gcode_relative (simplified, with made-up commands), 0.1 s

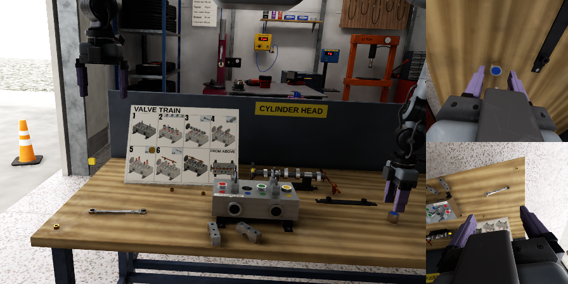R 294 -397 369, 0 0 -100, 0 -100 0, 94. L 204 447 60, 0 0 -100, -100 -1 0, 51. Base. Camera 1118 -81 495, -96 -3 -28, -5 100 4

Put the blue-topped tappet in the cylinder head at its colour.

T2 G91 G1 X-0.1 Y2.1 Z-3.2
